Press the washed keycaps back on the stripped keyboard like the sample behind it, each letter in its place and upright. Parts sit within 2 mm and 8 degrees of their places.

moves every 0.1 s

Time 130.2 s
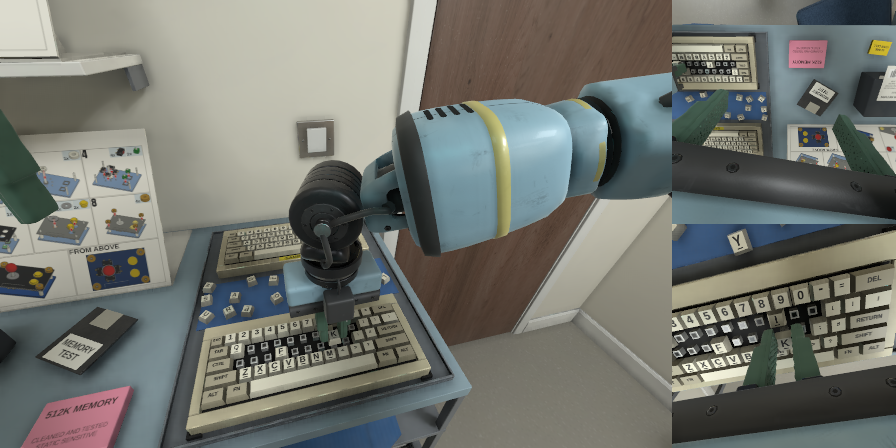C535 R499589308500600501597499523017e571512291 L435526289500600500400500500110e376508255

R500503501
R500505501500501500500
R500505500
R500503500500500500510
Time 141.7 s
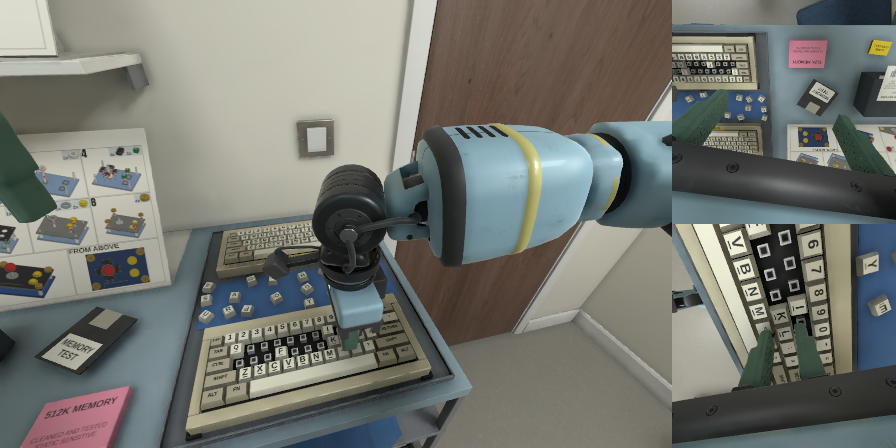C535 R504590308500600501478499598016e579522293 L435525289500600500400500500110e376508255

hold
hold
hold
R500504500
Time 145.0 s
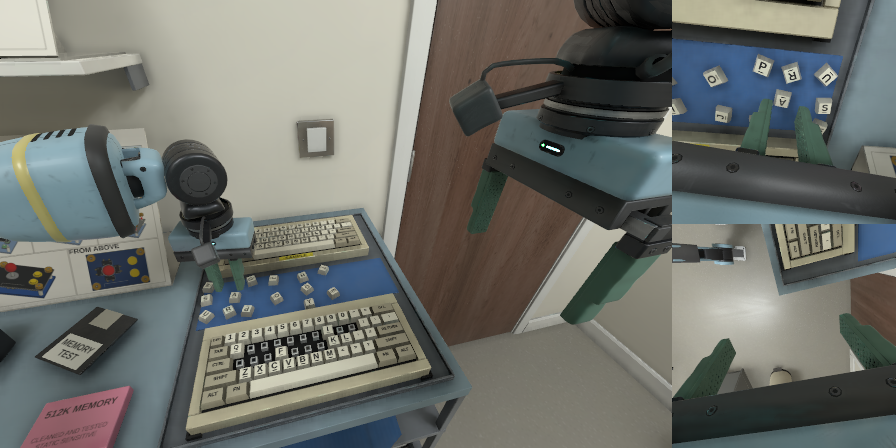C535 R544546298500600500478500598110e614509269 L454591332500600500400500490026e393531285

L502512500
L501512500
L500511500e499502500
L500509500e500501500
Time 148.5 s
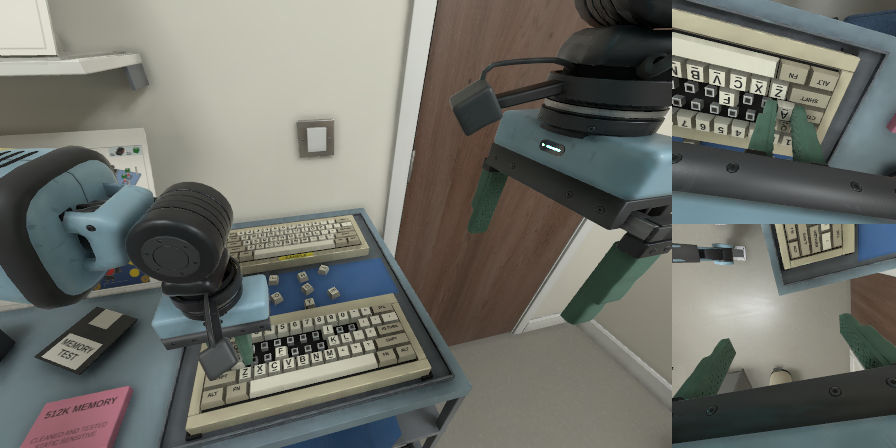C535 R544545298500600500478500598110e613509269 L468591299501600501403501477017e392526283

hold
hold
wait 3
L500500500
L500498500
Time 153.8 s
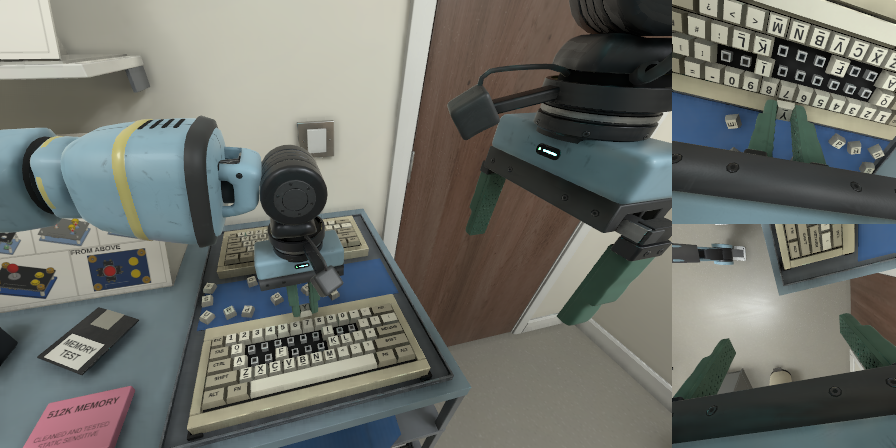C535 R544546298500600500478500598110e614509269 L489589315500600500403500475017e415525293

L500504477
L501502491
hold
L500501500
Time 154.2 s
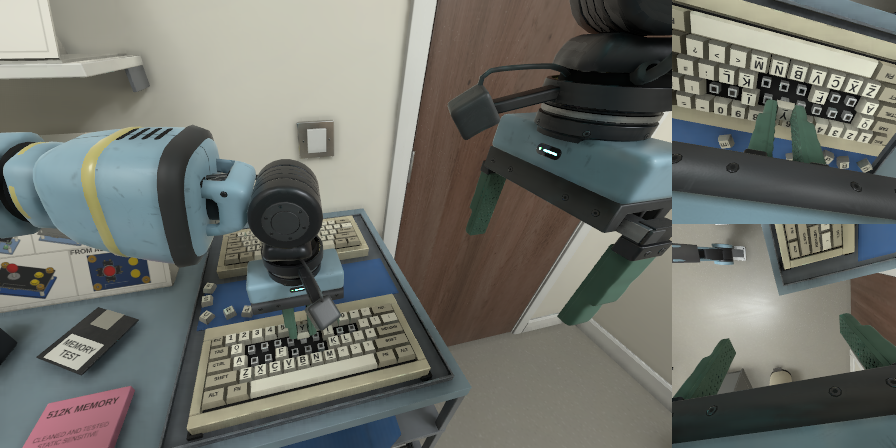C535 R544546298500600500478500598110e614508269 L489590309500600501403501477017e413525292

hold
hold
L500503500
L500506500
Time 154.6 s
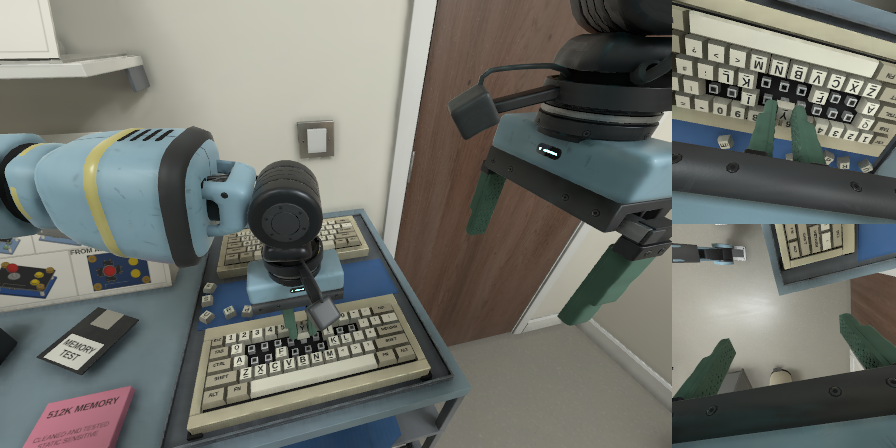C535 R544546298500600500478500598110e614508269 L489590309500600501403501477017e413525293

L500506500
L500503500500500500510
L500501499500500500504
hold
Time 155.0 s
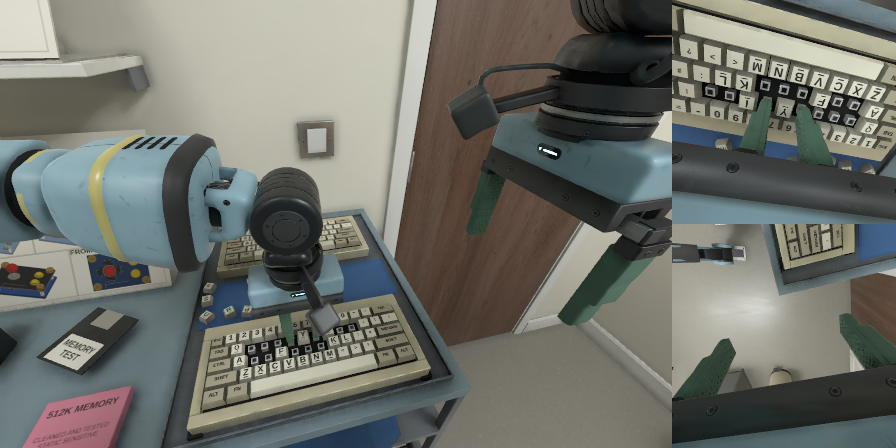C535 R544546298500600500478500598110e614508269 L489592309500600501403501477026e413526293

L500500500
hold
L500498500
L500497500499500500479
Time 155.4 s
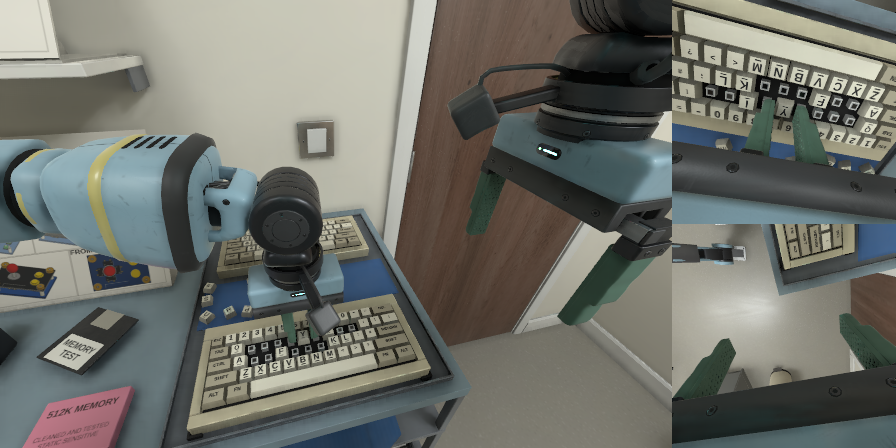C535 R544546298500600500478500598110e614508269 L489591309500600500403500477014e413526293

L500497500
L500499500500500500500
hold
hold
L500504500
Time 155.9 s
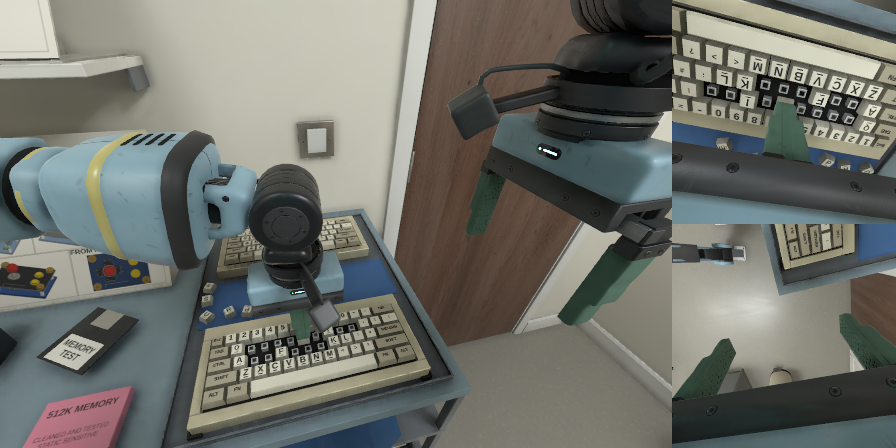C535 R544546298500600500478500598110e614508269 L489591309500600500403500477000e413526293

L500508500
L500511500e502502501
L500513500
L500514500
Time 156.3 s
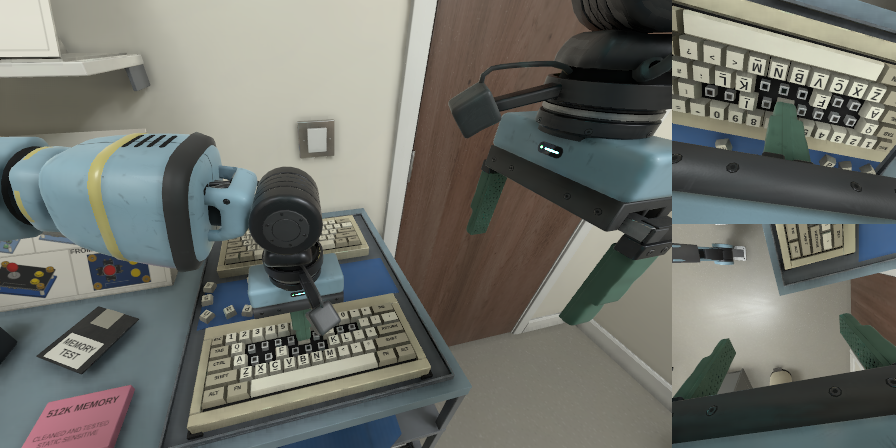C535 R544546298500600500478500598110e614509269 L489592309501600501403501477000e413525293

hold
hold
L500504500
L498495501499500500525
L492491509500498500500
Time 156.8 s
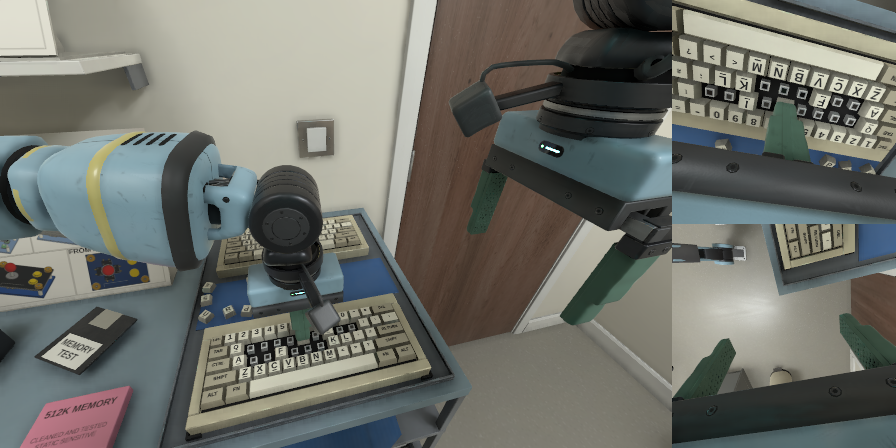C535 R544546298500600500478500598110e613508268 L488591309500600500403500477000e413525292

L484491518500496500500
L476498527500494500500
L470504535500493500500
L467508539500492500500e485507496
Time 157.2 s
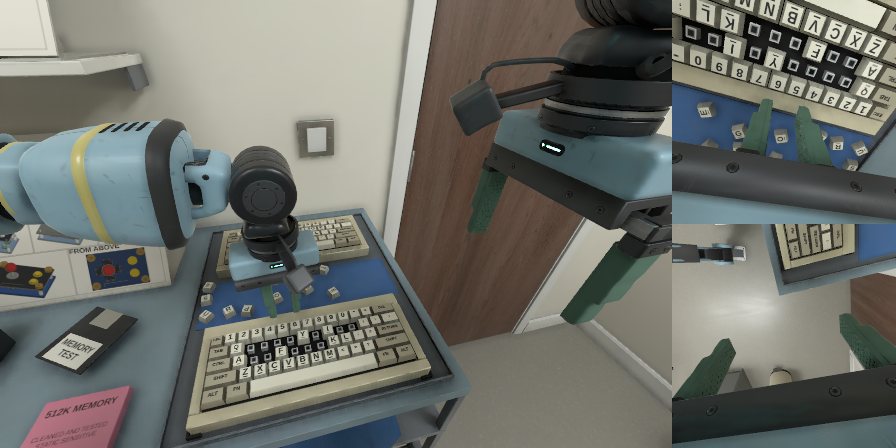C535 R544545298500600500478500598110e613508269 L479589320501600500405501469025e407526291

L466509539500492500500e488507497
L467507537500492500500e491507498
L469505535500492500500
L476503528501494500500
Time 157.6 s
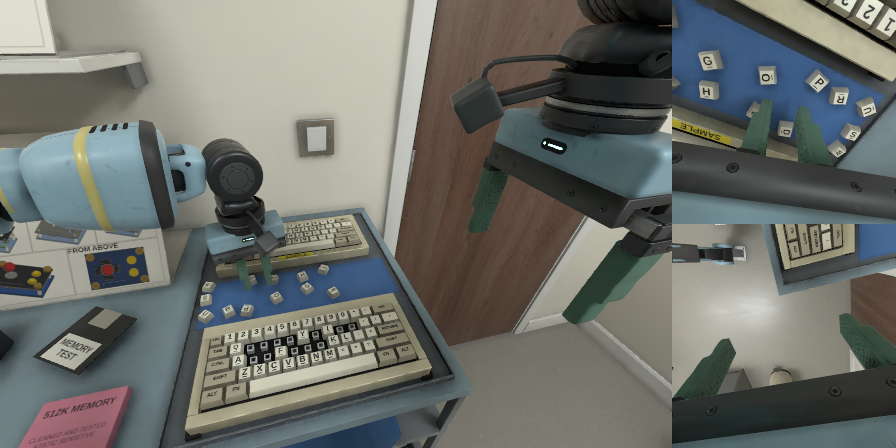C535 R544545298500600500478500598110e613508269 L465592336501600499410501457025e403529290

L484501519501496501500
L492501510
L497501504
hold
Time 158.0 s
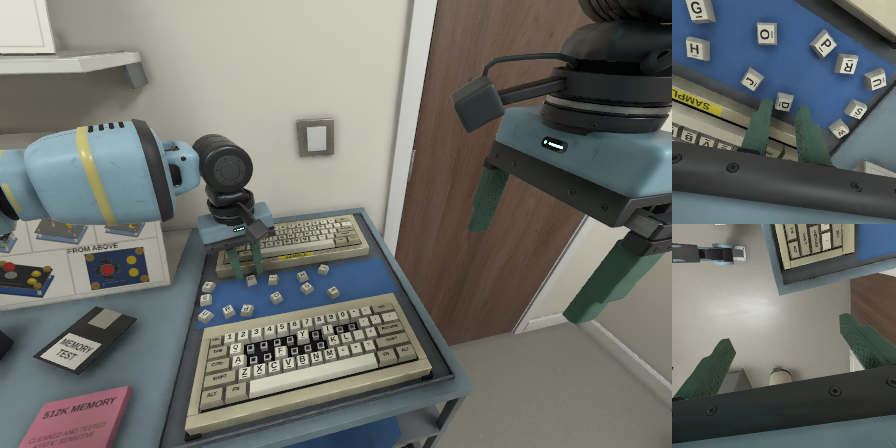C535 R544545298500600500478500598110e613508268 L460592342500600500411500454025e403530290

hold
hold
L500506500
L500511500
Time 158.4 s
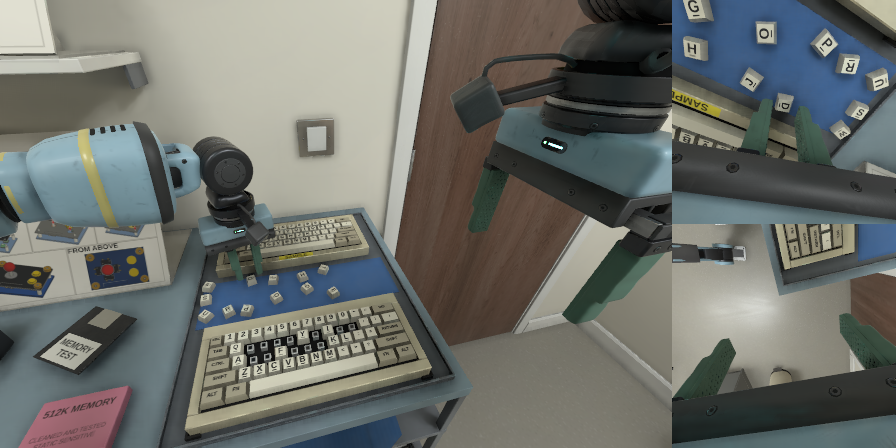C535 R544545298500600500478500598110e613508269 L460593342500600500411500454025e403531290

L500512499
L500509500
L500506500
L500503500500500500485
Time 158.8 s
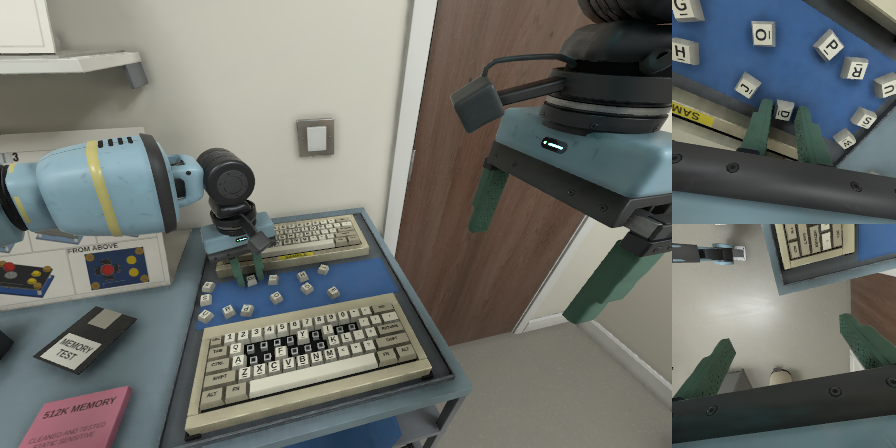C535 R544545298500600500478500598110e613508268 L460597342500600500411500454025e402533290

hold
hold
hold
L500498500
L500489500
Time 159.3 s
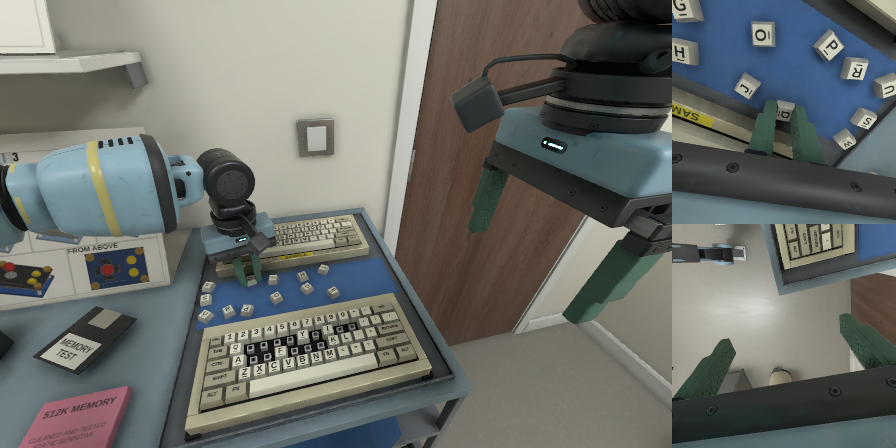C535 R544545298500600500478500598110e613508268 L460597342500600500411500454017e402533290

L501480499500502500500
L504484491500511500500e498491497
L507493482500522500500e496492496
L511497473500534500500
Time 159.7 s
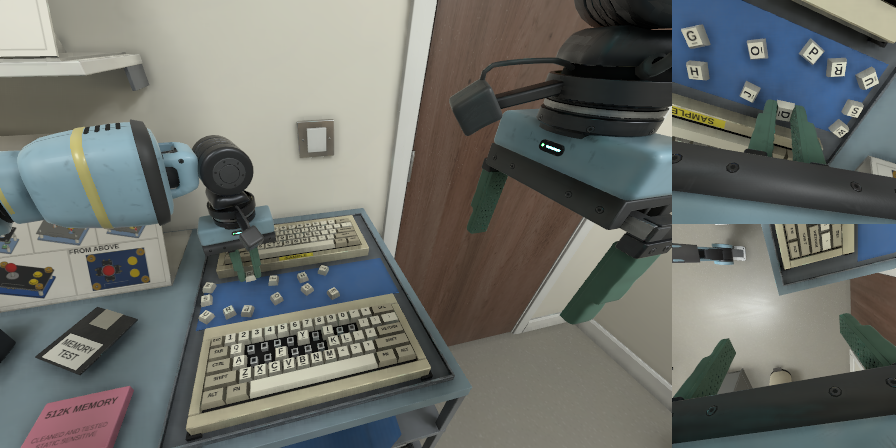C535 R544546298500600500478500598110e613508269 L462592338500600501405500470017e401530289

L514498466499543500500
L516493463500548500500
L516490463500548500500e495495496
L516491463499547500500e498493497
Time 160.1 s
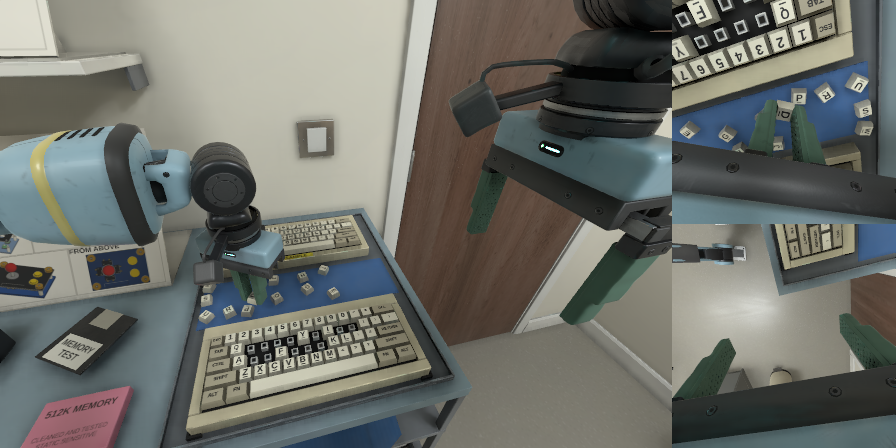C535 R544546298500600500478500598110e614508269 L468589323500600501407500538017e398529288

L516493463499547500500e500496499
L516497463499548500500e501501501
L515499465500546500500e503501502
L512505472499536500500e503503503
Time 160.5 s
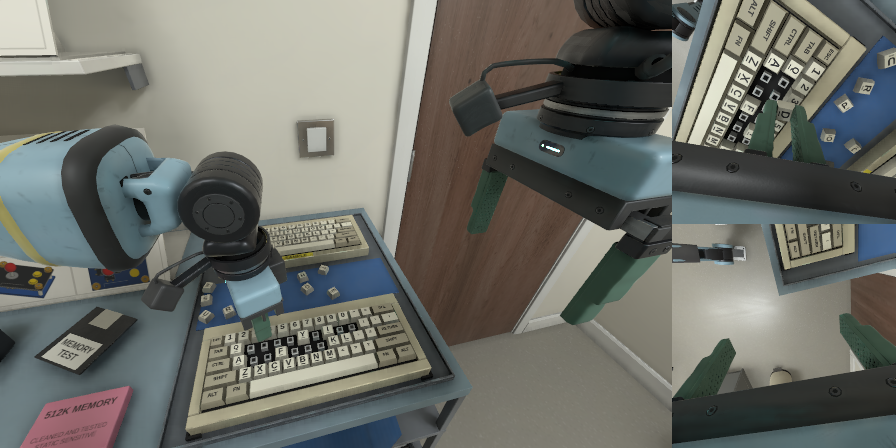C535 R544546298500600500478500598110e613508269 L475587306500600500455500589017e399528288

L508504482500523500500
L504504490500513500500
L502503496
L501501500500501500500
